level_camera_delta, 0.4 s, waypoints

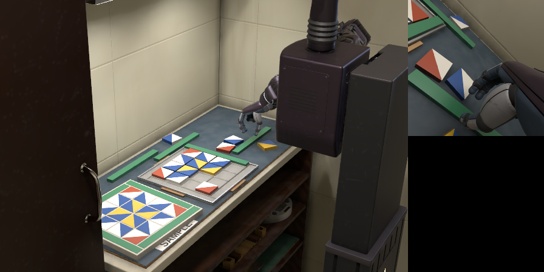R 160 874 1882, -3 100 1, -84 -3 55, 29, tips 13 18 105, 20 60 106, 5 60 105, -8 33 55, -18 33 50. Base. Camera 933, 0 43 90, 100 -1 0

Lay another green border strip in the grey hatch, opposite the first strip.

R512521520500500498499t500500500i500500500m500500500r500501500l500500500 B500500500
